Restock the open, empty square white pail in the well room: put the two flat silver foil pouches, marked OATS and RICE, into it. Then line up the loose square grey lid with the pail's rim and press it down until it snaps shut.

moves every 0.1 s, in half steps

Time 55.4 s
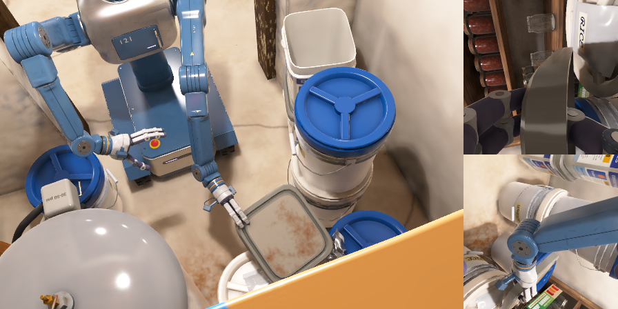C562 R403833432578560518548424544126t500425646i512574647m488574647e338730467 L474874382557516419503598521007t500511644i512486646m488489645e439801483

L499450504497500497500t500473484i500525488m500520490
L499444504495500496500
L499442504495500496500
L499444504495502496500t500474485i500526487m500521489
L499446504
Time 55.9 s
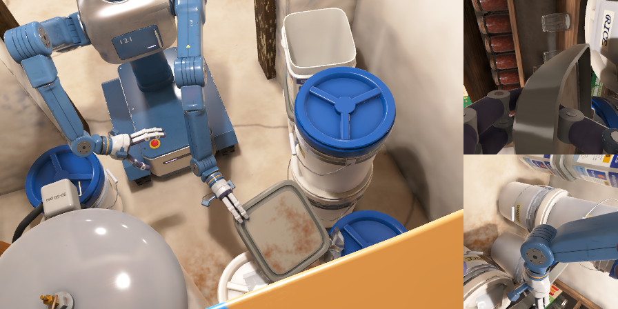C562 R403833432578560518548424544126t500425646i512574647m488574647e338730467 L474861382557512419505598518007t500510643i512485646m488488646e437789481

L499464504497500497500
L497482503
Lt500475486i500527486m500522488
hold
hold
hold
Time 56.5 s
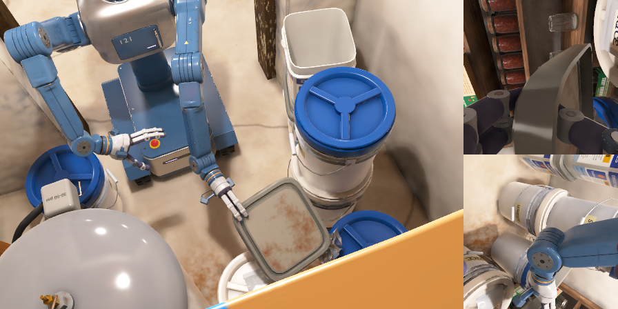C562 R403833432578560518548424544126t500425646i512574647m488574647e338730468 L474857381557511418505598517007t500510643i512485646m488488646e436786481

hold
hold
L499496504499500497500t500476487m500523488
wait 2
L498494506
hold
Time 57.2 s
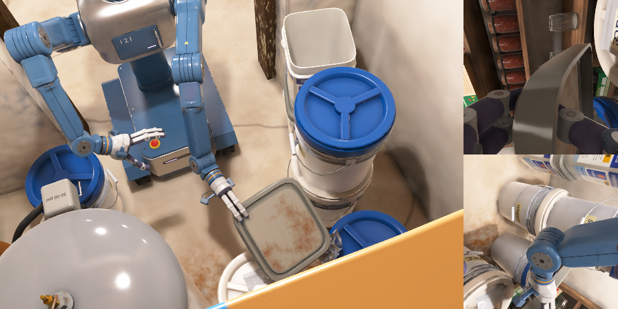C562 R403833432578560518548424544126t500425646i512574647m488574647e338730468 L474857381557510418506598517007t500510643i512485646m488488646e437786481

hold
hold
Li500528485m500523487
hold
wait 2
Lt500477488
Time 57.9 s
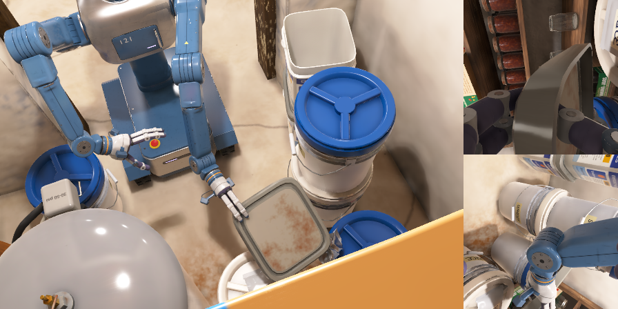C562 R403833432578560518548424544126t500425646i512574647m488574647e338730468 L474857381557510418506598517007t500510643i512485646m488488646e437786481

hold
hold
hold
hold
hold
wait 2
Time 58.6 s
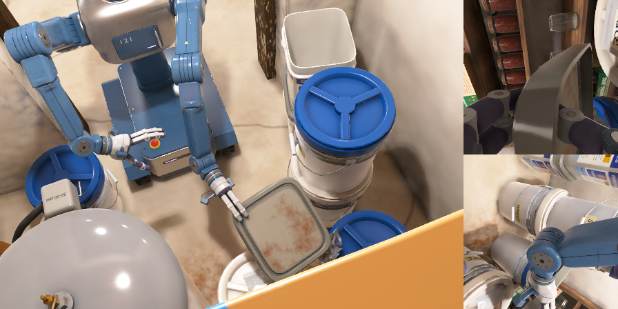C562 R403833432578560518548424544126t500425646i512574647m488574647e338730468 L474857381557510418506598517007t500510643i512485646m488488646e437786481

hold
hold
Lt500477489i500528484m500524486
hold
hold
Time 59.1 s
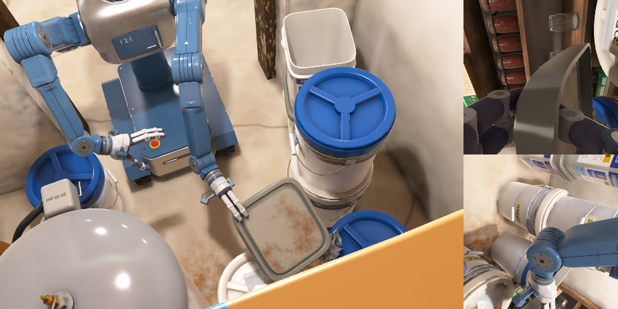C562 R403833432578560518548424544126t500425646i512574647m488574647e338730468 L474857381557510418506598517007t500511644i512485646m488489646e437786481

hold
hold
hold
R498510499512506496500t500509500i500491500m500491500 L499478508499504497500
R498520495523512493500t500512500i500488500m500488500 L502460513499506497500
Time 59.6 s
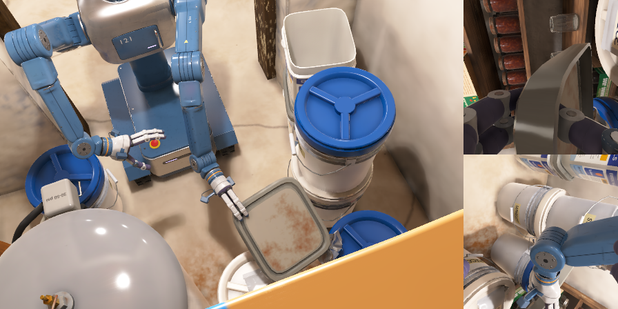C562 R403833432579559519548423541126t500427646i512571647m488571647e338731466 L474856382556510418506598517007t500511644i512485646m488489646e437784481

R498526493528514493500t500511500i500490500m500490500 L501448515499506497500
R498526493528514493500t500506502i500496501m500496501 L501450517499506497500
R498526493528514493500t500499500i500498500m500498500 L500454523499510497500
R498526493528516493500t500499499 L500458530498514499500
R498526493528514493500t500501498 L499466540497520501500
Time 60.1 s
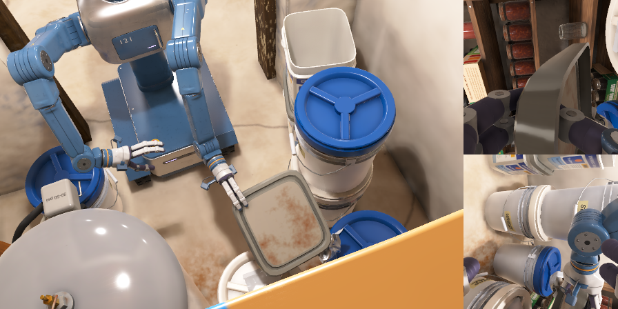C562 R403841429585547523546412511106t500437646i512560647m488560647e336742458 L475844387548510413507599515007t500511644i512485646m488489646e436770483

R498526493530514493500t500512501i500492501m500492501 L498472550496524501500
R498526493530514493500t500501500i500501500m500501500 L498476554496528501500
R498524495528516493500i500502499m500502499 L498478554495530502500
R498524495528516493500 L498478554497530503500
R498526493528514493500 L498476556495530502500
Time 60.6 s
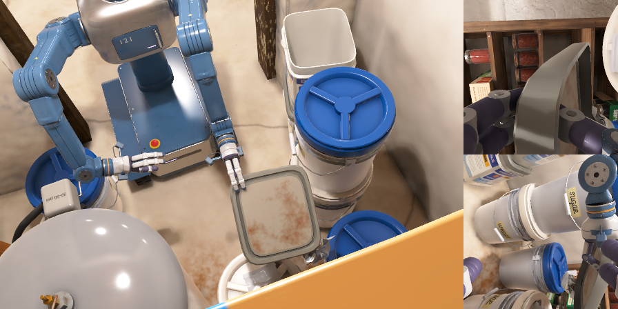C562 R403848427591535523540410482104t500439646i512560647m488560647e335753451 L474839400524510403506599512007t500511644i512485646m488489646e446758487

R500526494528514493500 L498478554495530502500t500478489i500528484m500524485
R500526494528516493500 L498478556495530502500
R498526493528516493500 L500478557495530502500
R498526495528514493500 L498480556495530502500
R498524495528514493500 L498482554497530503500
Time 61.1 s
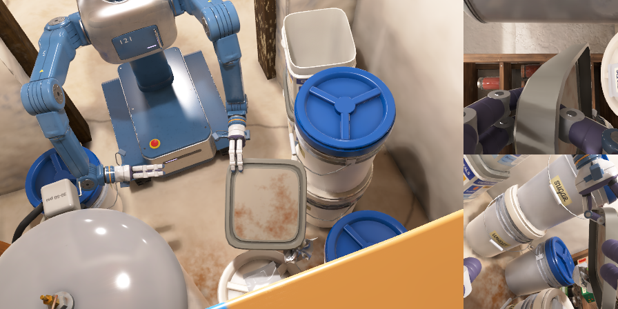C562 R403855424595524519530416455105t500438646i512561647m488561647e336764447 L472834414498508400504600508007t500511644i512485646m488489645e465751496

R499524496530514493500 L500482555497530503500
R498526495528516493500 L500482557497530503500
R499526496528514493500 L500484557497530503500
R500524494527514495500 L500484555497530501500
R500524494527514495500 L501486558497532501500
